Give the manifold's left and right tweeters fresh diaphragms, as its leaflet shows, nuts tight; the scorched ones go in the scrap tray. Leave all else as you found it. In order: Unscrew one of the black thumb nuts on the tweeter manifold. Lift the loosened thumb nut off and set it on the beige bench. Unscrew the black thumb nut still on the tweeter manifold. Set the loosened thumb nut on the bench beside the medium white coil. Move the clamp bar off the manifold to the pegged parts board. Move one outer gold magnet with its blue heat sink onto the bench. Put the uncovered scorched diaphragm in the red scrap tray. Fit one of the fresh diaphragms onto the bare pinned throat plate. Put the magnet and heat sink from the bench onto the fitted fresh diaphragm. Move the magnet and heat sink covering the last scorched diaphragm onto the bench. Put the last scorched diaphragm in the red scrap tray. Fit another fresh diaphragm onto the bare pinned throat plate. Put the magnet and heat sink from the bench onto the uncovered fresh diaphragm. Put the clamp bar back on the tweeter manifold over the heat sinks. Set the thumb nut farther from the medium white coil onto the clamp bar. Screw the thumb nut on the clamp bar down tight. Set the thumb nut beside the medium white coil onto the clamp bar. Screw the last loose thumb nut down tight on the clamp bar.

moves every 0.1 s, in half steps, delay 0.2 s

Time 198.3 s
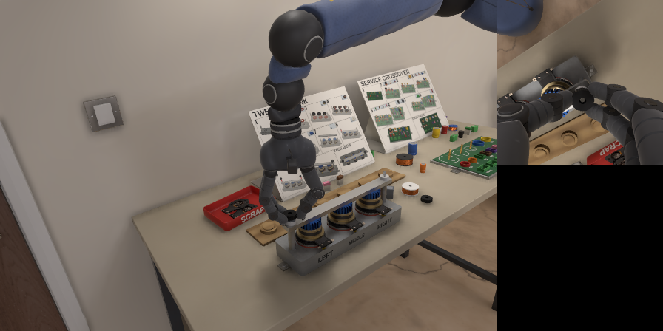C523 R512590398500600500401500513016t500480675i515519677m485518677e611489442

hold
Rt500521491i500483494m500486495e497484490
Rt500502500i500498500m500498500e499476486
Rt500499500i500501500m500501500e501478487
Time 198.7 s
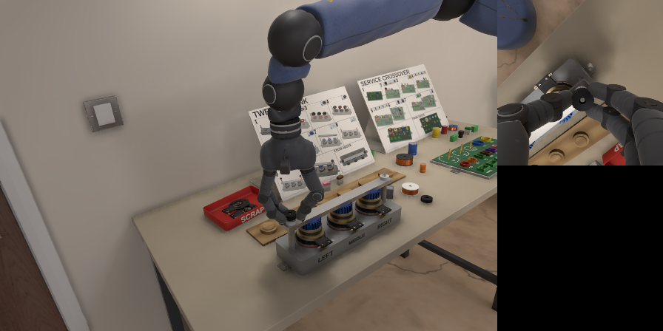C523 R512591398500600500403500524016t500480676i515519677m485518677e611490442

R499496496500492500500t500498500i500503500m500502500
R499498496500456500500t500498499i500504499m500503499e501478487
R500498497500420500500t500495500i500506500m500507500
R500496497500404500500t500494500i500506500m500508500
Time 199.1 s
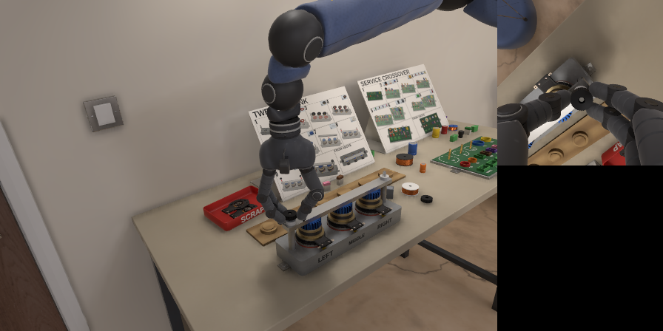C523 R512590398500600500401500517022t500477676i515522678m485521678e611484439

R499498498500402500500m500506501e501472484
R497498500500402500500
R499496498500402500500e503470480
R499498498498404501500
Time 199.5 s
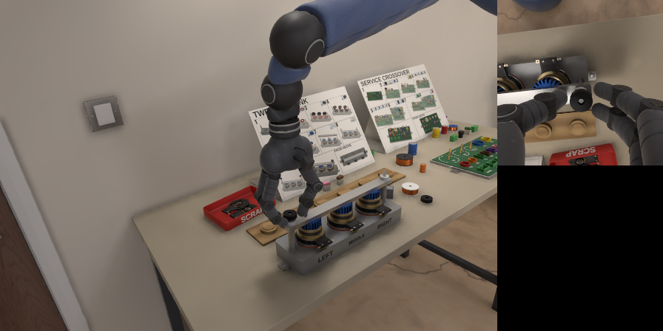C523 R512590398500600500415500448034t500471676i515528678m485528678e612477435

R499496498498410501500e503474483
R500498500501416502500e499486488
R498496497501412502500
R498500497500406500500
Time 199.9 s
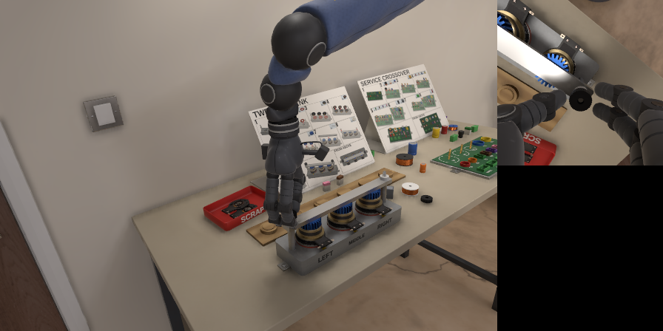C523 R511590398500600500470500405035t500470676i515528678m485528678e612471431

R498496497500404500500e497472475
R499496496500402500500
R499498496500402500500e498468470
R499498496498400501500
